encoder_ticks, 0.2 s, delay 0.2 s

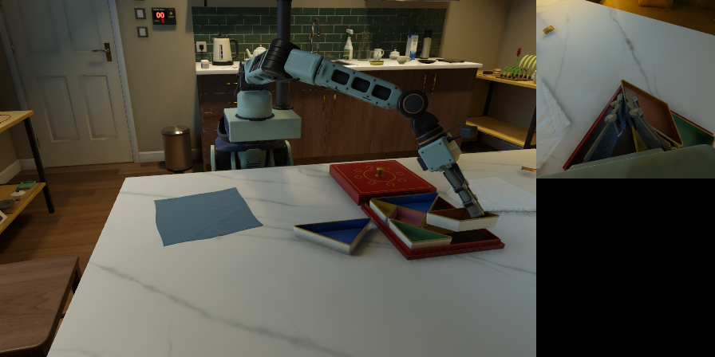R joints 2 74 63 66 99 -37 21, 733 397 83, 49 40 -77, 69 -72 6, 2. Torso joints 276. Base. Camera 1358 -216 477, -90 18 -40, 20 98 0
2070,2892,2766,2796,3173,1632,2292,2,276,0,0,2048

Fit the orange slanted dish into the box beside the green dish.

2061,2911,2758,2782,3169,1640,2281,0,276,0,0,2048
